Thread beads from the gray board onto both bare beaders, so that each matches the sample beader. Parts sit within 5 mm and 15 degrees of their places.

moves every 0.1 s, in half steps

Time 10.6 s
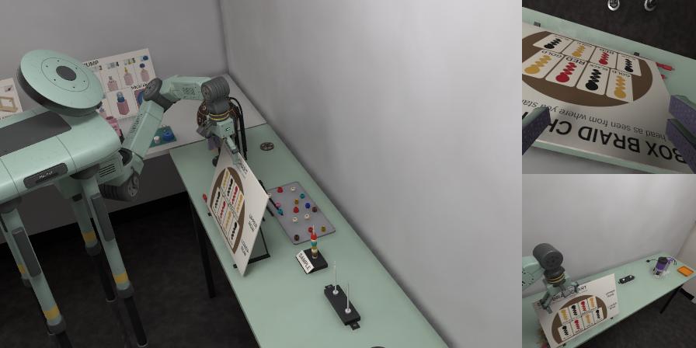C534 R445760655500600500441500581120e387729716

hold
R500494500
R500480500e500482500
R500466500e500466500
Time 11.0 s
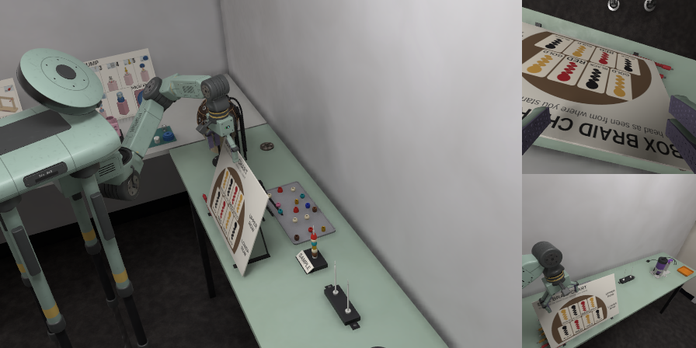C534 R445757655500600500441500581120e387728716

R500462498e500458502
R500474500e500470502
hold
R500498500
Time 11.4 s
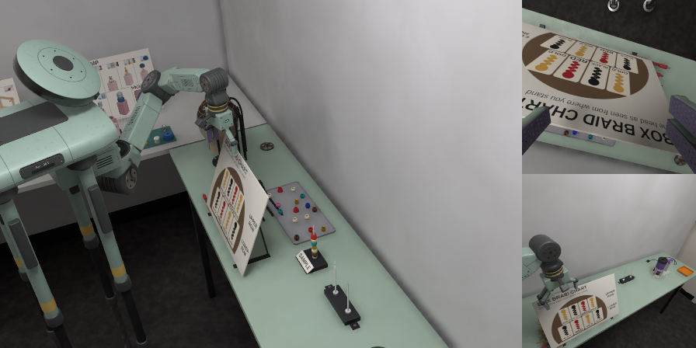C534 R445753655500600500441500581120e387722717

hold
hold
hold
R506486503500506500460
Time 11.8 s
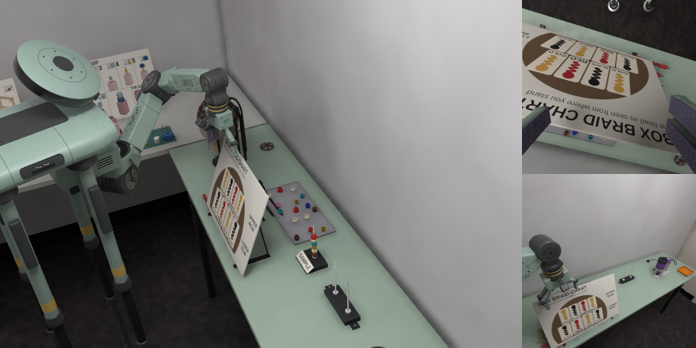C534 R445752655500600500441500581120e387722716

R517472506500512500460
R541466510500514500460
R566468514500514500460
R582480516500514500460
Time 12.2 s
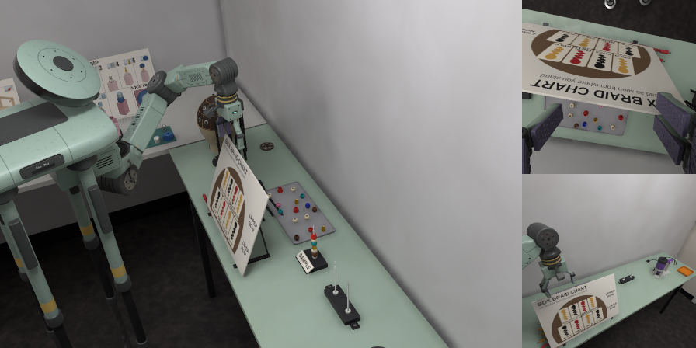C534 R456745657500600499450500587095e393721713

R588492517500514500460
R584498518502514498460
R576500515502514498460
R557502510502514498460
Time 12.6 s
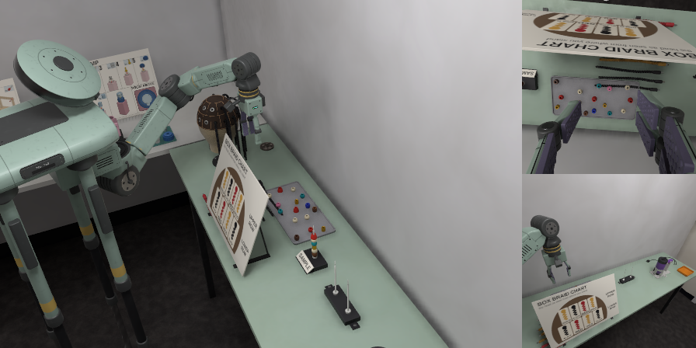C534 R472745661499600500459500591059e404723707

R537502508500514498466
R517502504
hold
R500500500
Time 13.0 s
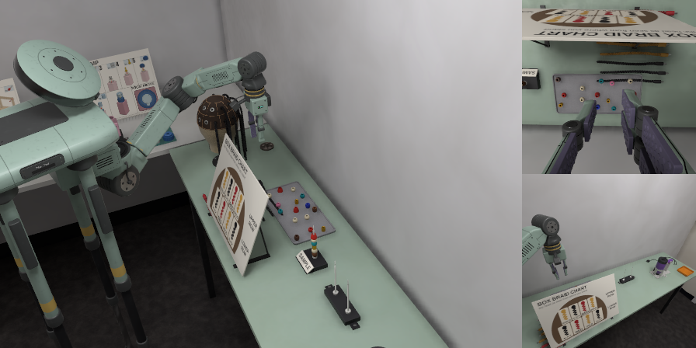C534 R475745661500600499464500593029e407724705

hold
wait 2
B500499500
B500496498
B501491496
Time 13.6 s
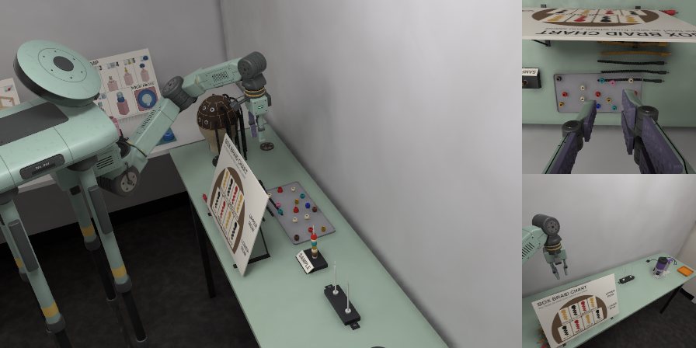C534 R476745660500600499464501593029e407724704

B501485493
B501480491
B501476490
B501473488
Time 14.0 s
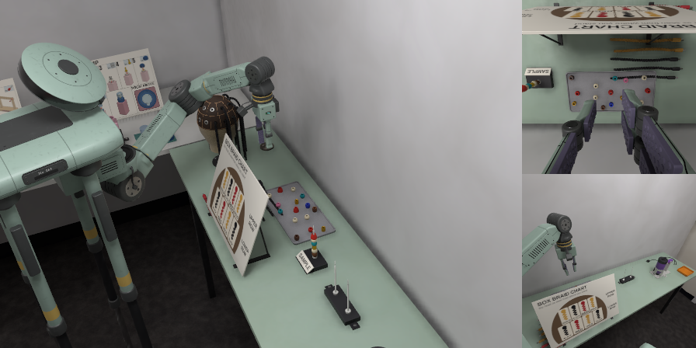C534 R483745649500600500466500594029e414724696

B501468486
B501464484
B502462483
B502460482
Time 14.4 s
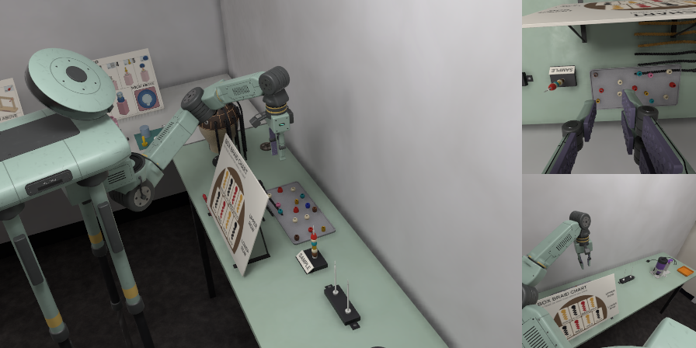C534 R493745629500600500471500596029e427724680

B502458482
B502456481
B502455480
B501455480
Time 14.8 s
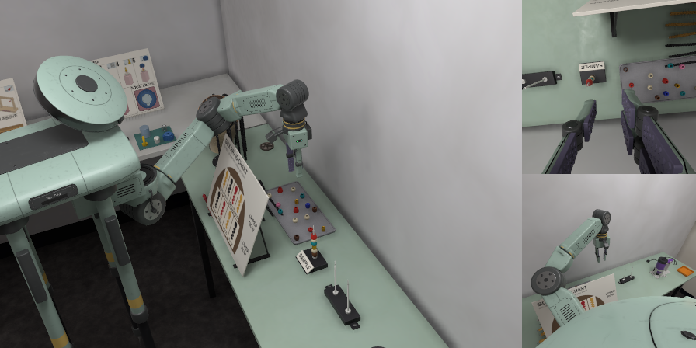C534 R506745604500600500476500597029e441724659

B501455480
B502457481
B502458482
B502459482
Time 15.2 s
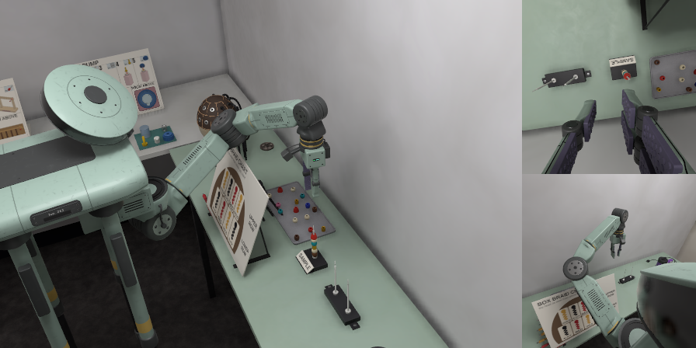C534 R516745579500600500482500598029e455724637

B501461483
B501464484
B501469486
B502472488
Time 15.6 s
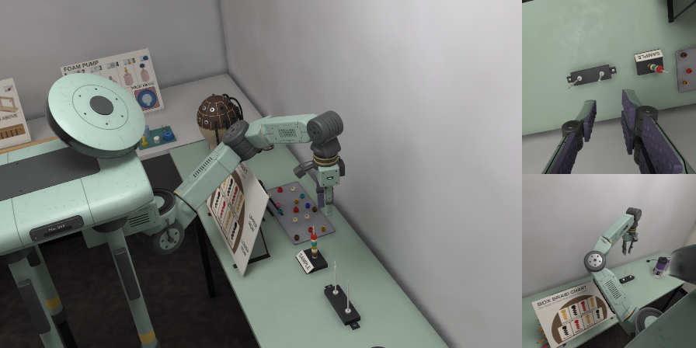C534 R523745558500600500486500599029e465724618

B501477490
B501481492
B501486494
B501491496
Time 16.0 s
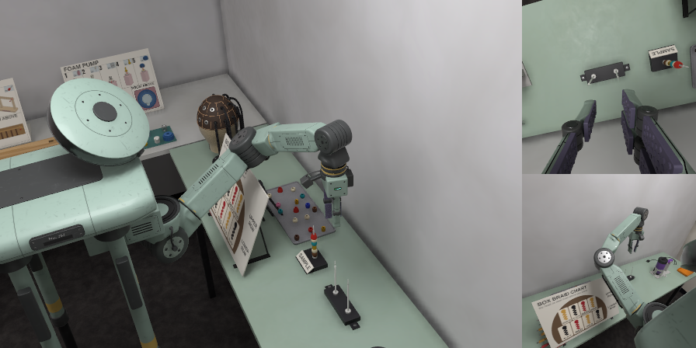C534 R526745547500600500488500599029e471724607

hold
hold
hold
hold
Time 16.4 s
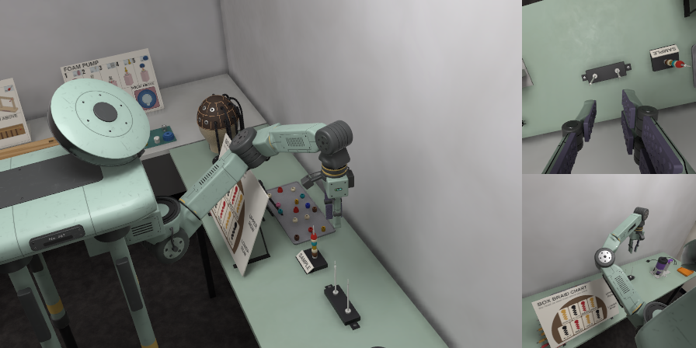C534 R526745547500600500488500599029e471724606

hold
hold
R497498493497500503500
R490494480492498507500
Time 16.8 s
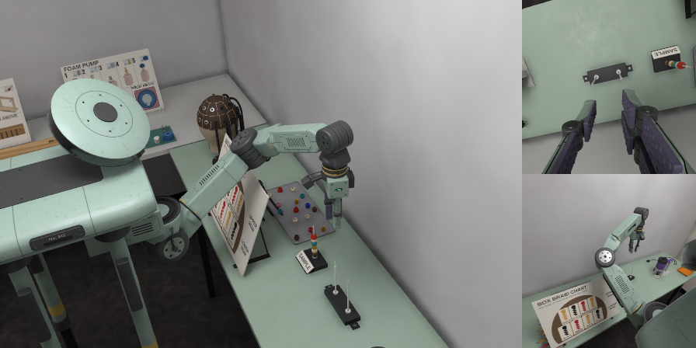C534 R526745546499600498488502599029e471724606

R483490466485496512500
R476482451478494517500e510504488
R467472435471492526500e514504480
R459460424467492532500e518504474
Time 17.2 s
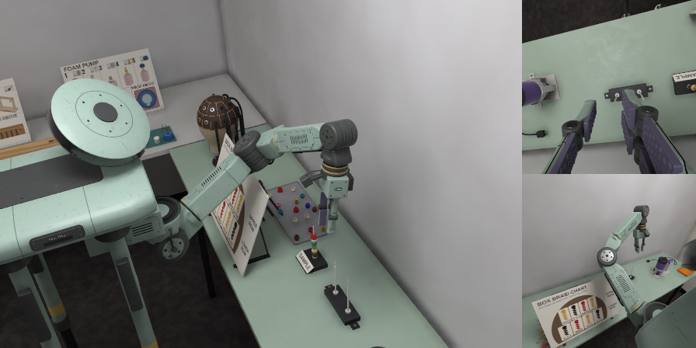C534 R520740534484597481482516597029e474725603

R452446417463492539500e523510470
R446432418462492546500e524510468
R440414418459494556500e525512463
R439400427460498560500e525514459
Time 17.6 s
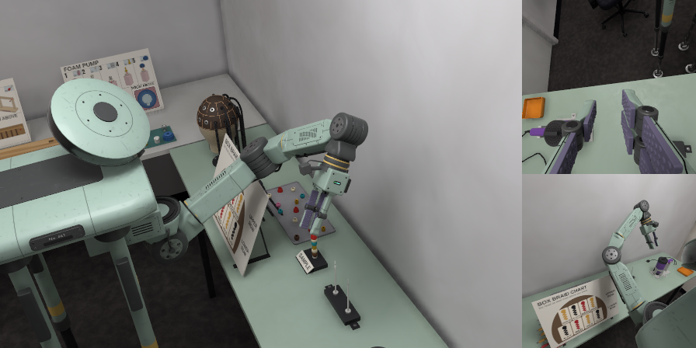C534 R509725517456578455469533589029e478726596

R441382439460502566500e526516456
R445370454462508570500e526518454
R454364474466512570500e525516452
R464360494469518571500e522516451
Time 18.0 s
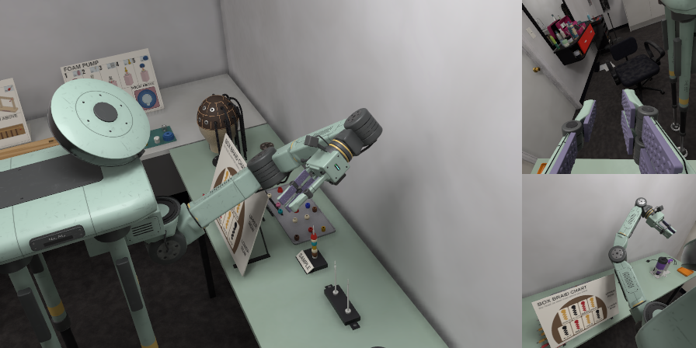C534 R498698509425536444456536582029e483729586

R479366512473524570500e520516452
R491372529474528567500e519518453
R505386541478530562500e517516455
R516406548482532554500e513516459
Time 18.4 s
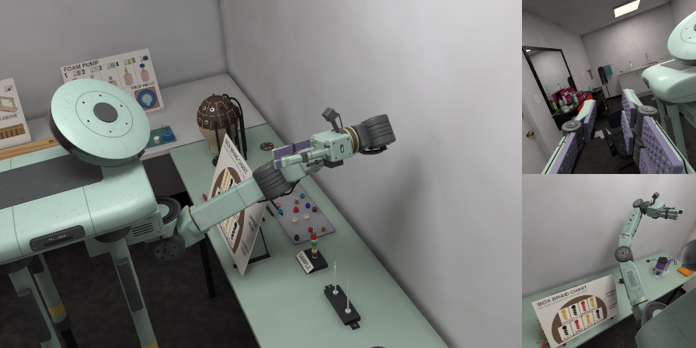C534 R497672516409489459458530586029e487731576

R523418551481532547500e511514462
R527438550485530540500e510514469
R527452545487526533500e508512476
R527466537490522525500e505510479
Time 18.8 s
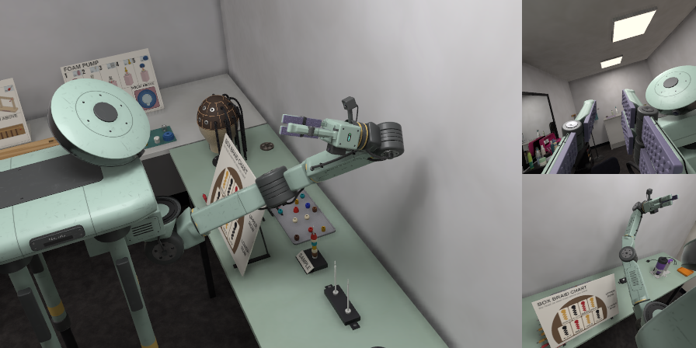C534 R502660526410462480468529590029e489733569

R521478527494516517500e504506483
R512488515495510510500
hold
hold
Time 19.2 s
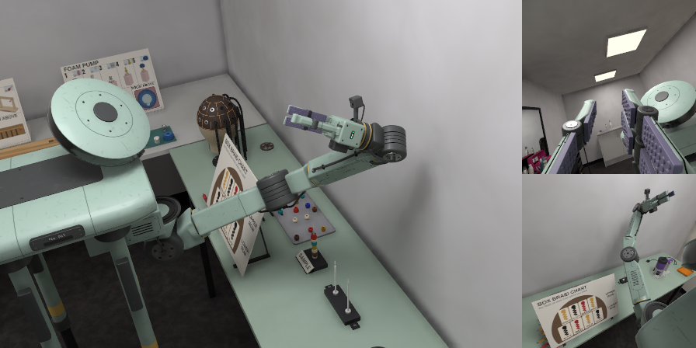C534 R504658528411456486471530591029e489734567

R500500500
hold
R499502503
R495504508497508499500
R487506518494516496500e504512483
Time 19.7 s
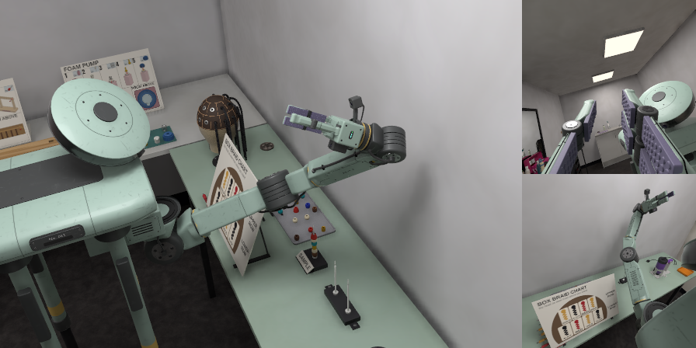C534 R504658530410457490475531592029e489734567

R481512529491524493500
R476518539488530490500
R471522549486534486500e508526480
R471526554486536484500e510534475
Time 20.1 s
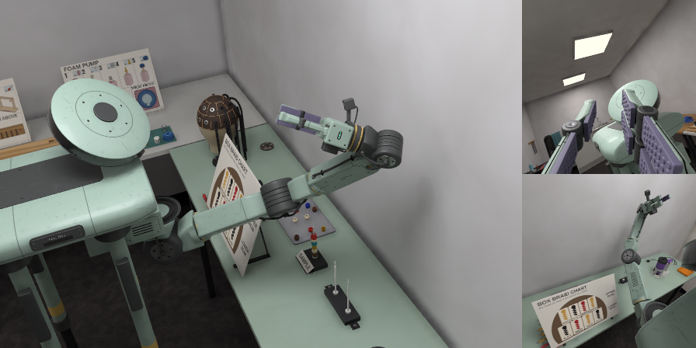C534 R498662538408464513497540592029e491738563

R475532558485534482500e512544464
R476534562485532482500e512548453
R478538568484530480500e508550442
R478544572485530476500e503544433
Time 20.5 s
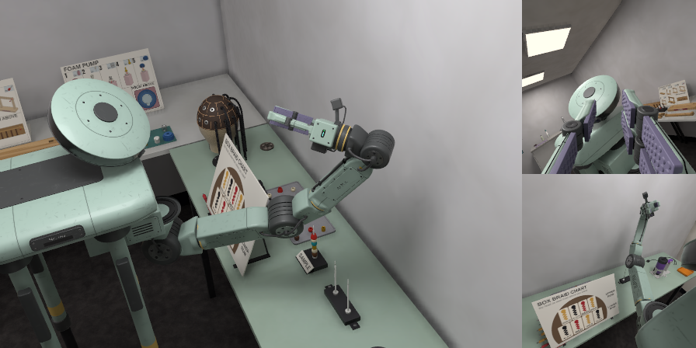C534 R493669552409479537523548584029e493748555

R481548575484526474500e497532429
R485554580483524472500e490526427
R488560583483522472500e486516422
R491564584483518470500e481502426
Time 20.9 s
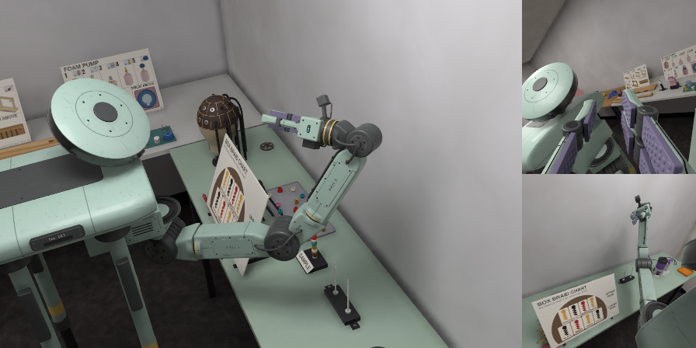C534 R490681569415502552546550573029e492754540

R493568584482516468500e477490432
R495574585479514465500e477478444
R498576582479510465500e478474459
R500578579479508465500e488474479
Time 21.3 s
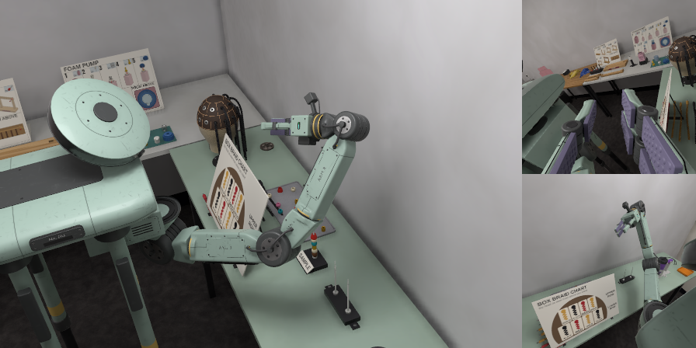C534 R489696586422529556563547562029e488751529

R503580578479506465500e489476487
R506580573477504468500e491474493
R509584569477504466500e493478498
R509584565477502466500e490468497
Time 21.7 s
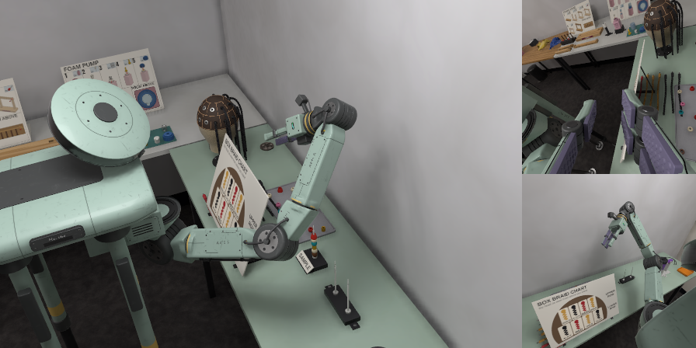C534 R490713601433555551574541554029e486747528

R511584558477502466500e483456489
R513586553475502467500e485460495
R514588548475502467500e496480508
R517590545476502469500e500488513
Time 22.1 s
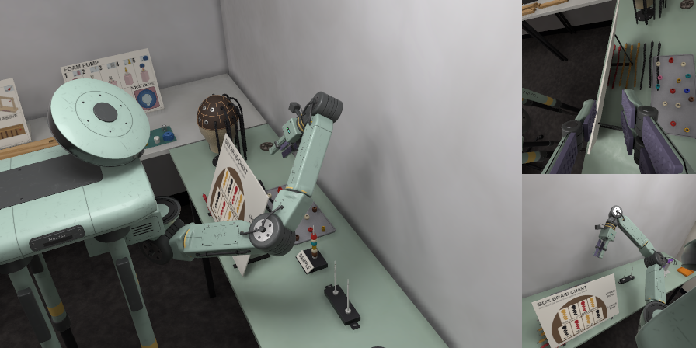C534 R493732612449576539582532547029e485740528

R517590539476504469500
R516590532476504469500
R518588525476504469500
R518590521476504469500
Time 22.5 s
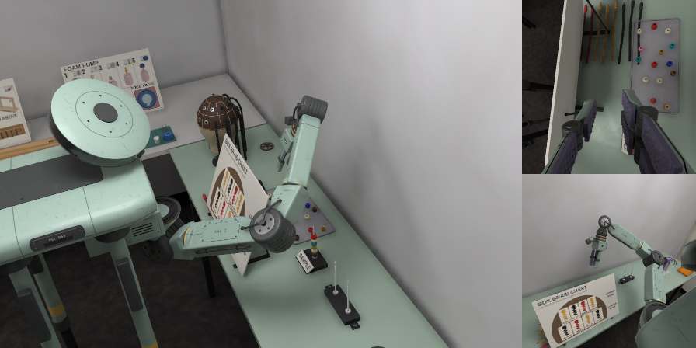C534 R496751618468592524589521540029e485739530

R518590513476506470500
R520592508476508470500
R522594501476510470500
R518594496477510472500
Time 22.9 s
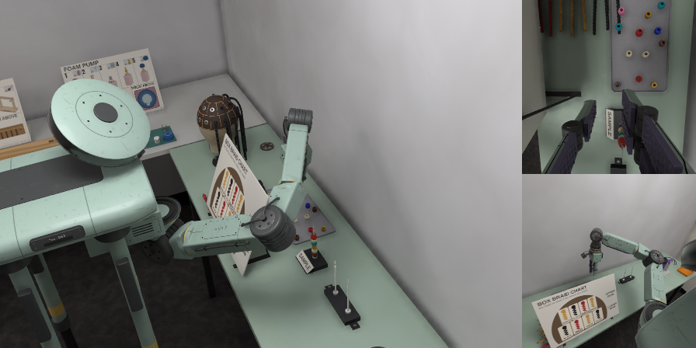C534 R500771620489599508594508532029e485738531

R509598497480508475500
R501598502487506481500
R498604505
R496604506499502496500
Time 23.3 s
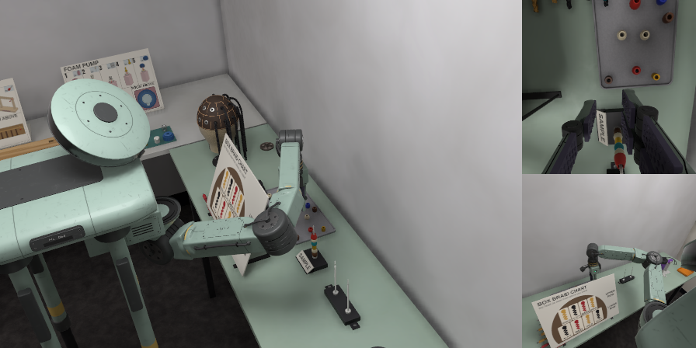C534 R501792620500600500596500529029e486741532

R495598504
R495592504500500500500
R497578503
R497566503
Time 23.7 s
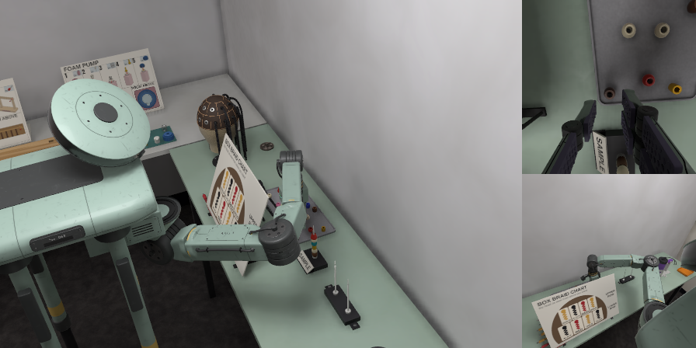C534 R500810621500600500596500528029e489750531

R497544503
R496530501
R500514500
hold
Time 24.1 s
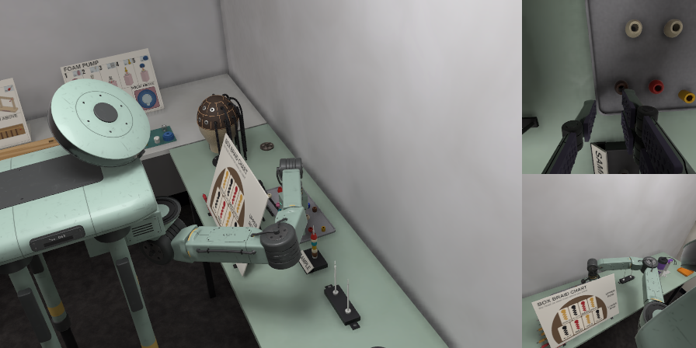C534 R500816621500600500596500528029e489753531

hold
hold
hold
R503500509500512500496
